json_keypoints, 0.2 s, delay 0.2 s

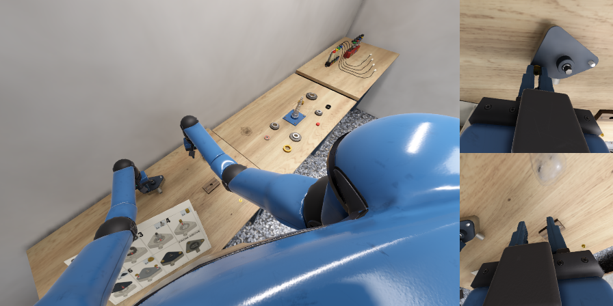R 633 -128 158, 0 0 -100, -25 -97 0, 37. L 622 185 60, 0 0 -100, 13 -99 0, 12. Base. Head -28 55. Camera 93 -34 910, 51 -27 -82, -47 -88 0
{"right": {"points": [633.0, -127.6, 278.2, 640.3, -100.0, 158.2, 626.0, -155.6, 158.2]}, "left": {"points": [622.6, 185.1, 180.3, 624.5, 169.2, 60.3, 620.2, 201.1, 60.4]}, "base": [0.0, 0.0, 0.000], "head": [-0.488, 0.959]}

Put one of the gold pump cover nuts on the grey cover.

{"right": {"points": [633.7, -127.3, 277.9, 640.9, -99.7, 157.8, 626.6, -155.3, 157.9]}, "left": {"points": [622.7, 185.0, 177.9, 625.4, 164.2, 57.9, 619.8, 206.1, 58.0]}, "base": [0.0, 0.1, 0.000], "head": [-0.486, 0.959]}
